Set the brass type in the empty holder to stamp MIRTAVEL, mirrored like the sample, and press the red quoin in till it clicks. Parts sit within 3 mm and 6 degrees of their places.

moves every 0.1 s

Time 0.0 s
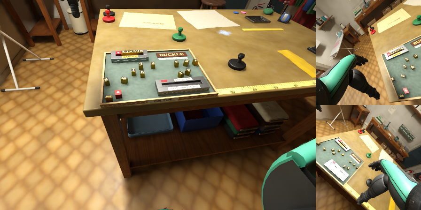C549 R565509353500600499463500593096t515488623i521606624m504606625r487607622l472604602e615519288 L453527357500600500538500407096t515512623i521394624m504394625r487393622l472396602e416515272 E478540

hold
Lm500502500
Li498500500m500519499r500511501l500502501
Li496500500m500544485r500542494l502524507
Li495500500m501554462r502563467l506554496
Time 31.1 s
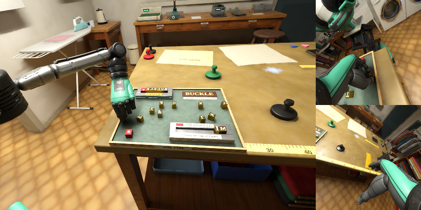C539 R633512264500600500543501590096t515488623i521606624m504606625r487607622l472604602e619522183 L462589355500600500484500599007t515469624i516437625m507457573r490460565l479460559e412535315 E526531

L500497500t501484495i502516495m500500497r500500497l501500497
L500492500m500500497r500500497
L500485499m500500497r500500497l501499498
L501479499500498500500m500500497r500500497l500500498
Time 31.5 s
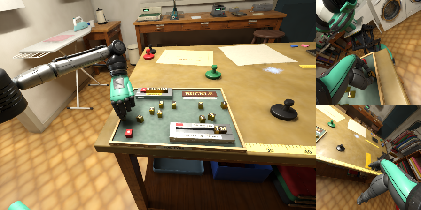C539 R633512264500600500543501590096t515488623i521606624m504606625r487607622l472604602e619522183 L462586355500600500484500599006t515468624i515438625m507456569r490460561l479460555e412535315 E526531

L506478498500493500500
L514482496501485500500t502484495m500500497r500499497l500500498
L523489493502475501500
L531495491502465501500m500500497l500499498
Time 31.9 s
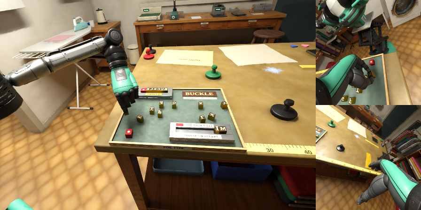C539 R633512264500600500543501590096t515488623i521606624m504606625r487607622l472604602e619522183 L468578353499600502463498593006t515468624i515438625m507456566r490459558l479460552e410533314 E526531

L537498489502459501500e485497490
L540499488503456502500m500499498r499499499l500499499e484495489
L542499488502455503500
L542500488502454503500
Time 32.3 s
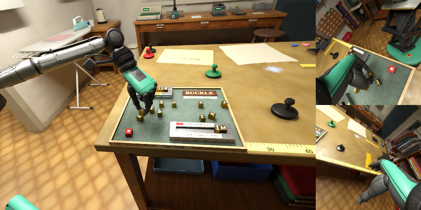C539 R633511264500600500543501590096t515488623i521606624m504606625r487607622l472604602e619522183 L484577348493600503416492553007t515468624i515438625m507455563r490459557l478459551e405531310 E526531

L542499489502454503500r500498499l500499500
L542499488501455502500
L542499489500455503500e510490507
L542500489500454503500
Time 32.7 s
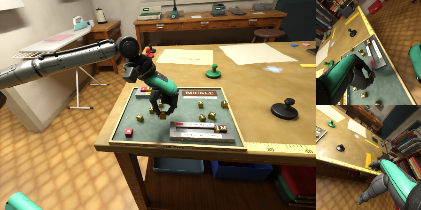C539 R633511264500600500543501590096t515488623i521606624m504606625r487607622l472604602e619522183 L502578344487599497402486489007t515468624i515438625m507455563r490457556l478458551e407530312 E526531

L542500490500454503500
L541501490499455503500
L541499490498455503500
L541500490497454503500e554484518
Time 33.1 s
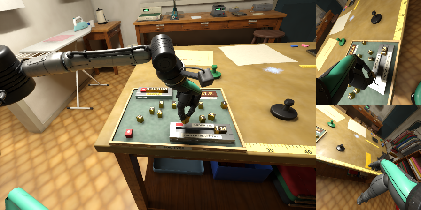C539 R633512264500600500543501590096t515488623i521606624m504606625r487607622l472604602e619522183 L517578340487598487425482437007t515468624i515438625m507455563r490457556l478458551e423525320 E526531

L538500491498456502500
L533500492498461502500
L526501493498470501500
L517501495499480500500
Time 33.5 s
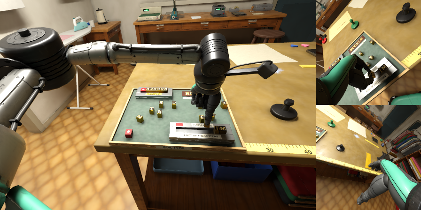C539 R633512264500600500543501590096t515488623i521606624m504606625r487607622l472604602e619522183 L534578335496597477479476405007t515468624i515438625m507455563r490457556l478458551e444521324 E526531

L508500497499489500500
L503500499
hold
hold
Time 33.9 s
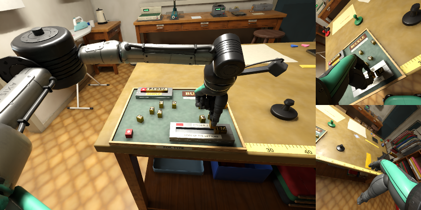C539 R633512264500600500543501590096t515488623i521606624m504606625r487607622l472604602e619522183 L537579334498597476488476404007t515468624i515438625m507455563r490457556l478458551e449521324 E526531

L499499500
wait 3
L500501500501500500500
L500503499502500500500
L500505498502500500500
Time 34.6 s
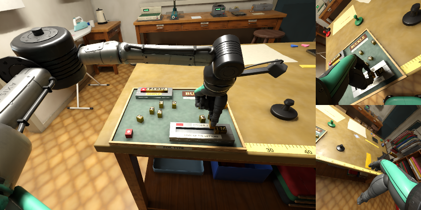C539 R633512264500600500543501590096t515488623i521606624m504606625r487607622l472604602e619522183 L537579334498597477488477403007t515468624i515438625m507455563r490457556l478458551e448521324 E526531

L500505498502500500500
L500505499
L499505500
L499506500
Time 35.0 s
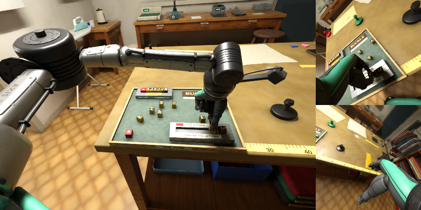C539 R633512264500600500543501590096t515488623i521606624m504606625r487607622l472604602e619522183 L537582334498598479488479403007t515468624i515438625m507455563r490457556l478458551e448522324 E526531

L500505500
L500503501
L500501503
L500500502501500500500
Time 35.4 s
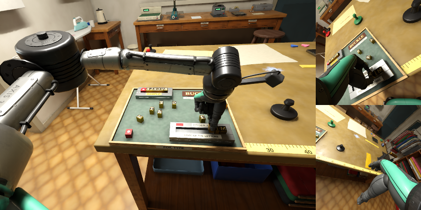C539 R633512264500600500543501590096t515488623i521606624m504606625r487607622l472604602e619522183 L537583334498598479488479403007t515468624i515438625m507455563r490457556l478458551e449523324 E526531

L500500500502500500500
L500500498507500499500e501494499
L500501496512500499500
L500503495514500499500
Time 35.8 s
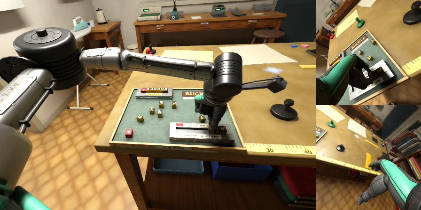C539 R633512264500600500543500590096t515488623i521606624m504606625r487607622l472604602e619522183 L537584334499599486488486402007t515468624i515438625m507455563r490457556l478458551e449521324 E526531

L500504495513500498500
L501504496510500498500
L502504498505500499500
L502503499502500500500
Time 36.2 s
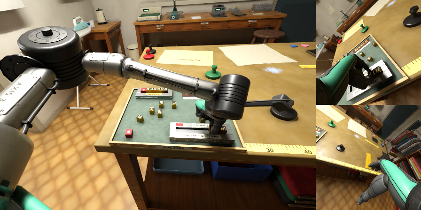C539 R633512264500600500543501590096t515488623i521606624m504606625r487607622l472604602e619522183 L537586333501600503488503401007t515468624i515438625m507455563r490457556l478458551e451521324 E526531

hold
hold
Lt501486496i502513495
Lt501494499i501506499
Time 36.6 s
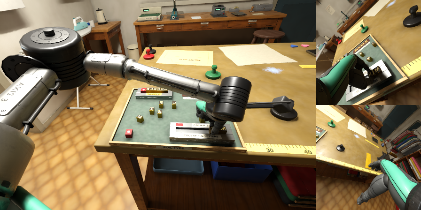C539 R633512264500600500543501590096t515488623i521606624m504606625r487607622l472604602e619522183 L538586333501600504488504401007t515468624i515438625m507455563r490457556l478458551e451522324 E526531

Lt500501500i500499500
Lt500501500i500499500
Lt500502500i500499500
Lt500502500i500498500
Lt500503500i500497500
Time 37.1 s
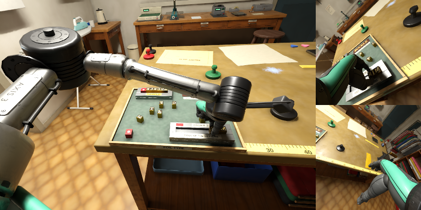C539 R633512264500600500543501590096t515488623i521606624m504606625r487607622l472604602e619522183 L538586333501600503488504401011t515472624i515435625m507455563r490457556l478458551e451522324 E526531

Li500497500m500500501
Lt500502500m500501505r500501502l500500503
Li500499500m500500506r500502506l501502505
Lt500501500i500499500m499500506r500501504l501503506
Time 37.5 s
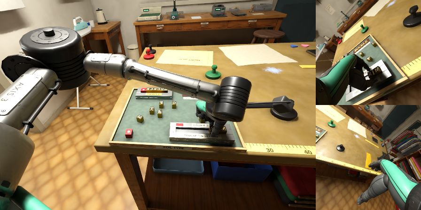C539 R633512264500600500543501590096t515488623i521606624m504606625r487607622l472604602e619522183 L538586333501600503488504401015t515474624i515432626m507456568r490459560l478459555e451522324 E526531

L500496500r500501506
L499492500r500501505l500500502
L497489501m500500502r500502503l500500502
L493487504m500500502r500500502
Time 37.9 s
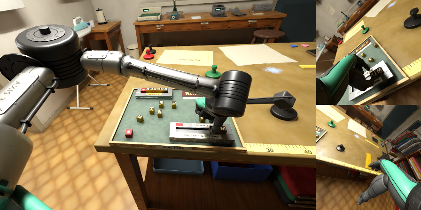C539 R633512264500600500543501590096t515488623i521606624m504606625r487607622l472604602e619522183 L537583333501600503488503401015t515474624i515431626m506456571r490460565l478460558e450521324 E526531

L483489511499500500500m500500502r500500501
L471494517m500500502e468495497
L459498524499501500500m500500502
L451499530499501500500
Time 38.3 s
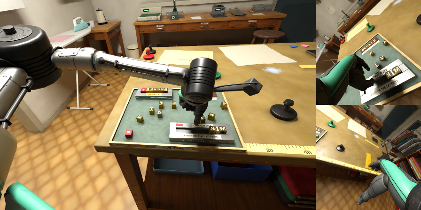C539 R633512264499600500543501590096t515488623i521606624m504606625r487607622l472604602e619523183 L523580342501600502487502401015t515474624i515431626m506456574r490460566l478461559e437519323 E526531

L447500532499501501500m500500501
L446500533499501501500
L448500532e451508479
L451501530499501500500e459506478
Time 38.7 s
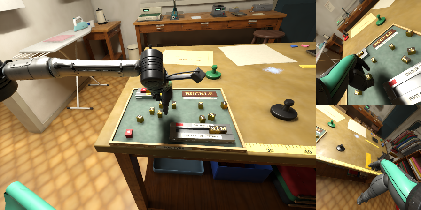C539 R633512264500600500543501590096t515488623i521606624m504606625r487607622l472604602e619522183 L500580356500600501486501401015t515474624i515431626m506456574r490460566l478461559e414523315 E526531

L460503524
L470506518
L482507511500500501500
L492506505
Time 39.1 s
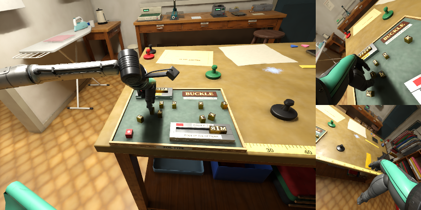C539 R633512264500600500543500590096t515488623i521606624m504606625r487607622l472604602e619522183 L489583363500600500485500401015t515474624i515431626m506456574r490460566l478461559e404526309 E526531

L499504501
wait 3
L500499500
hold
hold
